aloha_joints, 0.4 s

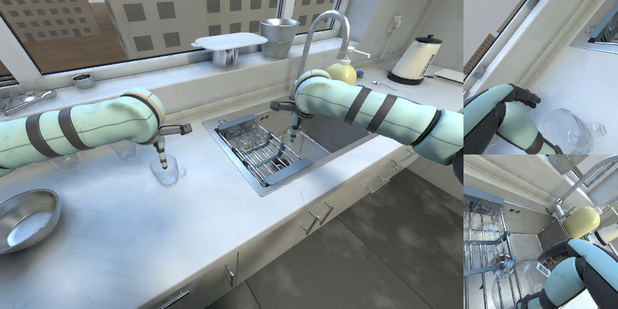R joints 93 53 -70 82 86 -96 105, 672 -200 113, -1 2 -100, 92 -40 -2, 58, tips 12 4 105, 18 76 105, 3 75 105. L joints 88 62 -63 112 96 -118 131, 563 193 124, -1 1 -100, -90 -43 1, 81, tips 13 10 103, 17 -89 104, 4 -90 105. Torso joints 174. Base. Head 0 32. Camera 199 0 473, 72 0 -70, 0 -100 0
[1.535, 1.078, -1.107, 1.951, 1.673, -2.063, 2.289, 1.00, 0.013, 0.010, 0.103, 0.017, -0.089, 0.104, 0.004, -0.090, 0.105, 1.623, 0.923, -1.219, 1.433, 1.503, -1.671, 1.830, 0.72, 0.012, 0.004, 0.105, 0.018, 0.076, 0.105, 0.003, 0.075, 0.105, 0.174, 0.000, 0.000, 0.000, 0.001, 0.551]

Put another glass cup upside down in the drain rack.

[1.527, 1.067, -1.121, 1.949, 1.656, -2.068, 2.297, 1.00, 0.013, 0.010, 0.104, 0.017, -0.089, 0.104, 0.004, -0.090, 0.105, 1.619, 0.914, -1.230, 1.436, 1.484, -1.676, 1.846, 0.54, 0.015, 0.040, 0.098, 0.017, 0.051, 0.102, 0.004, 0.063, 0.103, 0.175, 0.000, 0.000, -0.001, 0.003, 0.552]
